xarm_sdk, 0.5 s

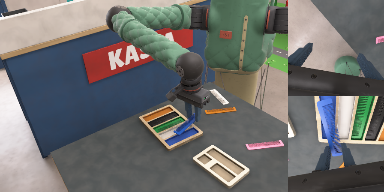R 843 -37 60, -8 3 -100, -38 -93 0, 27. L 809 428 132, 0 0 -100, 0 -100 0, 110. Camera 1636 174 685, -75 -38 -54, -39 92 -10
right.set_servo_cartesian([842.9, -36.9, 60.3, 179.8, 5.2, -22.3])
right.set_gripper_position(206)
left.set_servo_cartesian([809.0, 427.6, 132.1, 180.0, 0.1, 0.0])
left.set_gripper_position(850)

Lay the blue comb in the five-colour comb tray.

right.set_servo_cartesian([877.6, -37.8, 40.7, 180.0, 6.0, -37.4])
right.set_gripper_position(165)
left.set_servo_cartesian([808.9, 427.4, 132.2, 180.0, 0.1, 0.0])
